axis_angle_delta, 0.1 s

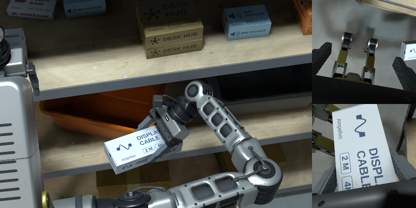R 335 -285 298, -24 74 -63, 96 29 -2, 82. L 373 14 553, 0 0 -100, 0 -100 0, 110. Camera -384 -195 1495, 58 -10 -81, -17 -99 0

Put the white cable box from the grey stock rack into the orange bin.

right position: 0.0 0.0 -2.1; rotation: 0.95 0.16 -0.27 0.1; gripper: 8.0
left position: 0.0 0.0 -2.1
